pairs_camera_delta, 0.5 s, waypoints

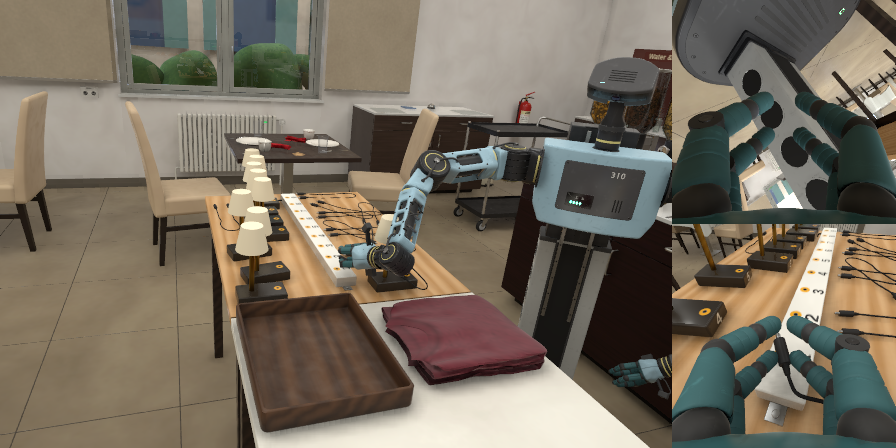R 29 87 1383, -56 -1 83, 82 -15 55, 4, tips 19 -10 131, 19 10 131, -19 12 132, -19 -13 132. L 940 514 1608, -71 41 57, -70 -40 -59, 17, tips 19 17 131, 19 -17 131, -19 -16 131, -19 17 131. Base. Camera 1465, 7 -93 -36

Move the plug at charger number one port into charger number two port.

R: position x=-2 y=-9 z=-5 rotation rx=-6.6 ry=+4.0 rz=-2.9 thumb thumb_x=+0 thumb_y=+0 thumb_z=+0 index index_x=+0 index_y=+0 index_z=+0 middle middle_x=+0 middle_y=-11 middle_z=-5 ring ring_x=+0 ring_y=+12 ring_z=-5 | L: position x=+0 y=+0 z=+0 grip=+1 thumb thumb_x=+0 thumb_y=+0 thumb_z=-1 index index_x=+0 index_y=-1 index_z=-1 middle middle_x=+0 middle_y=+0 middle_z=+0 ring ring_x=+0 ring_y=+0 ring_z=+0 | base forward=+0 left=+0 turn_left=+0.0
